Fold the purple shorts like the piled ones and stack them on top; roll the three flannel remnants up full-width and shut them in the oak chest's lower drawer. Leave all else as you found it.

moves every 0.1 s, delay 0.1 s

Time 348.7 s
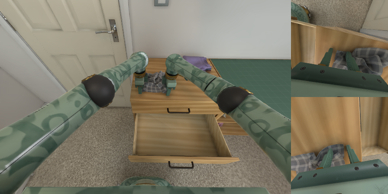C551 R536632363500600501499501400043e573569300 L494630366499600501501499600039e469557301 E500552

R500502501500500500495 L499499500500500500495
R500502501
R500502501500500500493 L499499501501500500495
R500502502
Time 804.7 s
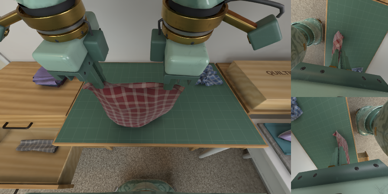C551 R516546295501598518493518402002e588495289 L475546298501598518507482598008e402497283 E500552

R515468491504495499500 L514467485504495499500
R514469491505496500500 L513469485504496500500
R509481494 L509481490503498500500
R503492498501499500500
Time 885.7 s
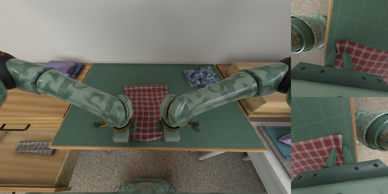C551 R524620290500600501500501400023e592543300 L482620291500600501500499600023e415540303 E500552

R500502498
R500502498499500500490 L499501499499500500490
R500502498499500500490 L499501498499500500490
L500501498499500500503
R500502498499500500503
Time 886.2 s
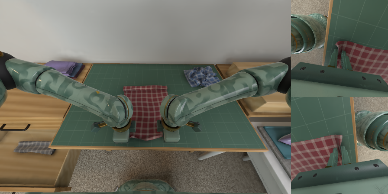C551 R524620290500600501500501400013e592543300 L482620291500600500501500600013e415540303 E500552

R500502498499500500495 L500501499500500500492
L500501500500500500492
hold
R500502498500500500503
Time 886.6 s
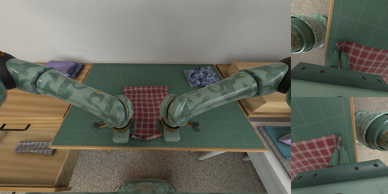C551 R524620290500600500500500400007e592543301 L482620290500600500501500600007e415540303 E500552

R500502498500500500495 L499501500500500500495
hold
hold
L500501500
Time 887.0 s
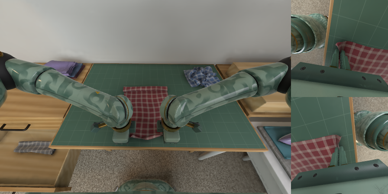C551 R524620290500600501500501400002e592543301 L482620290500600500501500600007e415540303 E500552

hold
hold
hold
hold
R500490507501501500500 L500490507501500500500
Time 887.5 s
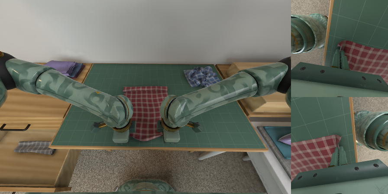C551 R524620290500600501500501400002e592543301 L482620290500600500501500600002e415540303 E500552

R500479514503501500500 L500479514503500500500
R500472517504500500500 L499472517504500500500
R500471516504500500500 L499471516504500501500
R500471516504500500500 L500472516504500501500
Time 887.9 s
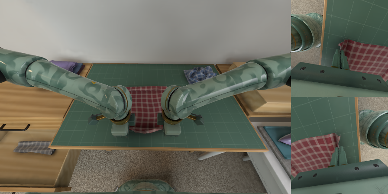C551 R524612295500600505499505400002e593537300 L482611296500600504501496600002e414535302 E500552

R500471518504500500500 L500473518504500500500
R500472522505500500500 L499474522505500500500
R499474526506500500500 L499474526506500500500
R499475529506500499500 L499475529507500500500
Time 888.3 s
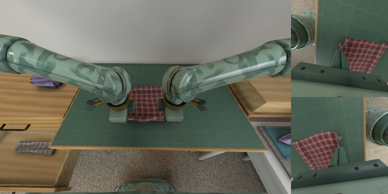C551 R524600304500599511499511401002e594528299 L482600304500599511501489599002e413526301 E500552

R499475530507500499500 L499475530507500500500
R498474530507500500500 L499474530507500500500
R499474529507500500500 L499475529507500500500
R500474529507500500500 L499475530507500500500
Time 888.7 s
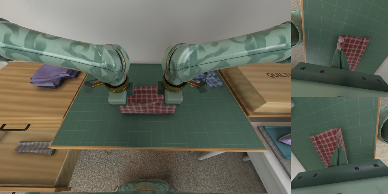C551 R523590317500598520499520402002e594522298 L482589317500598520501480598002e411520299 E500552

R499475529508500500500 L499475530507500500500
R499477530509500500500 L499477531509500500500
R499480531511500500500 L499481531511500500500
R499482532512500500500 L499482532512500500500
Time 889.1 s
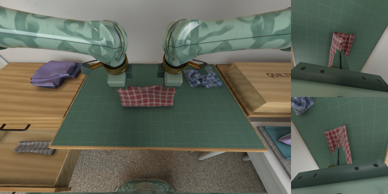C551 R523580329500595531499531405002e593517297 L481579330501595531501469595002e411516298 E500552

R499482533512500500500 L499482533512500500500
R499481533512500500500 L499482533512500500500
R499481532512500500500 L499482532512500500500
R500482531512500500500 L499481531512500500500
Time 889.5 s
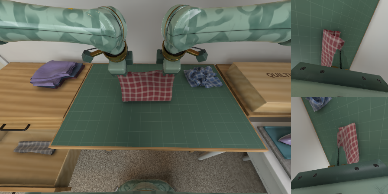C551 R522572343500589546499546411002e592516298 L481572344501589546501454589002e411515298 E500552

R500483532512500500500 L499482532512500500500
R500488533511500500500 L499488533511500500500
R500494533510500500500 L500495533510500500500
R500498533509500500500 L501499533509500500500
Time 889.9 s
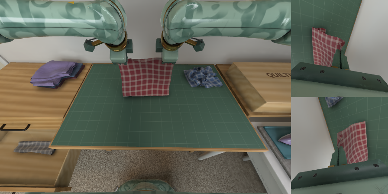C551 R522567357500580559499559420002e590517299 L480566358500581559501441581002e413516299 E500552

R501499533508500500500 L501499533509500500500
R501498533508500500500 L500498533509500500500
R500498531508500500500 L500498531508500500500
R500499519506500500500 L500499519505500500500
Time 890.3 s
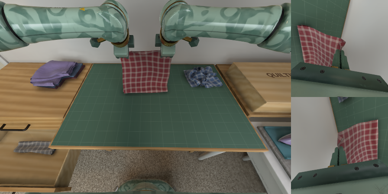C551 R522566371501573568500568427002e587522301 L481566372500573568501432573002e416521301 E500552

hold
hold
hold
hold
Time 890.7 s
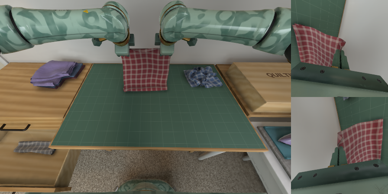C551 R522566375501571571500571429002e586524302 L481565375500571571501429571002e417522302 E500552

hold
hold
hold
hold
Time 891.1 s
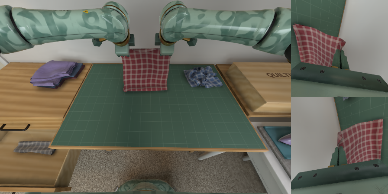C551 R522566375501571571500571429002e586524302 L481566375500571571501429571002e417522302 E500552

hold
hold
hold
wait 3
R500507508501500500500 L500508508501500500500
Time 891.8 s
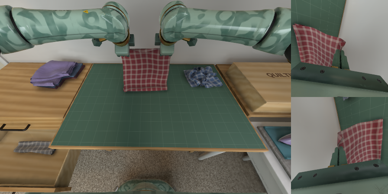C551 R522566374501571571500571429002e586524301 L481566375500571570501430571002e417522302 E500552

R500515517502500500500 L500516516502500500500
R500521521503500500500 L501521521503500500500
R500520520503500500500 L500520521503500500500
R500520519503500500500 L500518520503500500500
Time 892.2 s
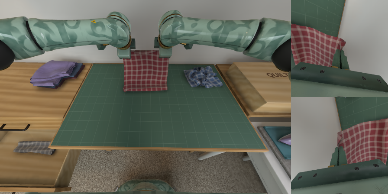C551 R522573381501569572500572431002e584528303 L481572382500569572501428569002e419527303 E500552

R500519519503500500500 L500518519504500500500
R500520519504500500500 L500519518504500500500
R501520518504500500500 L500520517504501500500
R501520516504500500500 L500519516504501500500
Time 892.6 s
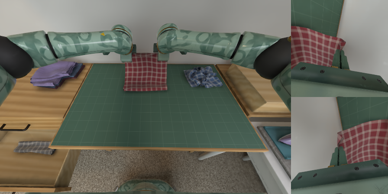C551 R522581389501566575500575434002e580534304 L481581390500566575501425566002e423534305 E500552

R500520515504500500500 L500519515504500500500
R500520515504500500500 L501520515503500499500
R500519514503500500500 L500518515503500500500
R500511509502500500500 L500511509503500500500
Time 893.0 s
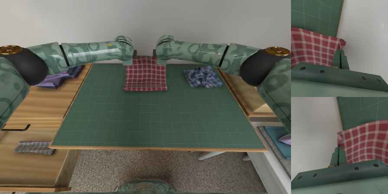C551 R522590396501563578500578437002e576541305 L481590396501563578501422563002e427540306 E500552

hold
hold
R500499499
hold
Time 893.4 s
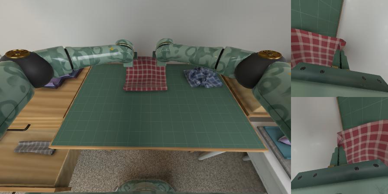C551 R522592398501562579500579438002e574543305 L481591398500561579501421561002e429543306 E500552

hold
hold
L500498500
hold
hold
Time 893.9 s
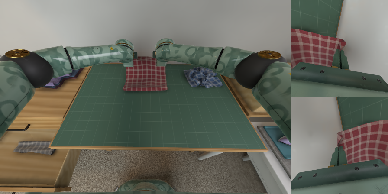C551 R522592398501562579500579438002e574543305 L481591398500561579501421561002e429543306 E500552

hold
R500508504502500500500 L501508504501500500500
R500517509 L501516509502500500500
R501522512503500500500 L500522512502500500500
R501519512503500500500 L499520512503500500500
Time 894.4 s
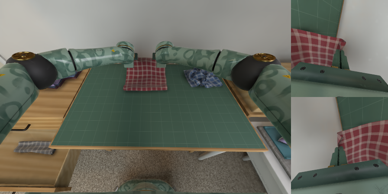C551 R522596400501561579500579439002e572546306 L481595400500561579500421561002e431545306 E500552

R500519511503500500500 L500520510503500500500
R500520510503500500500 L500519510503500500500
R500520508 L500519509
R500520506 L500519506
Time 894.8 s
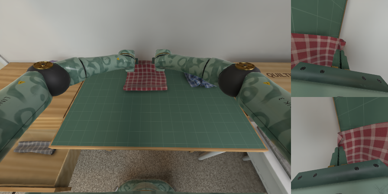C551 R522604405501558582500582442002e566552305 L481604405500558582500418558002e437551306 E500552

R500519505 L500519505
R500518504 L500518504
R501511502 L500510502
R501503501 L500503500
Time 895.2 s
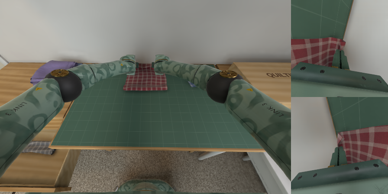C551 R522613407500557582500582443002e559557304 L481612408500558582500418558002e444557305 E500552

hold
hold
hold
R500498499500500500510 L500498499500500500510
